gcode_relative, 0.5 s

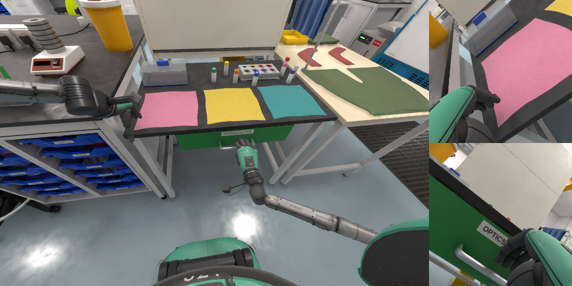R 506 -174 732, 76 -1 -65, 65 -1 76, 32, tips 15 23 125, 21 70 125, 4 70 125, -12 71 122, -27 73 109. L 556 215 873, 0 0 -100, -100 0 0, 96, tips 15 12 123, 21 -106 124, 4 -106 125, -13 -107 122, -28 -104 102. Base. Head -8 42. Camera 154 -12 1249, 61 -10 -78, -14 -99 2

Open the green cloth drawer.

T1 G91 G1 X9.8 Y0.2 Z-7.1 A0.0 B0.0 C0.0 S32.3
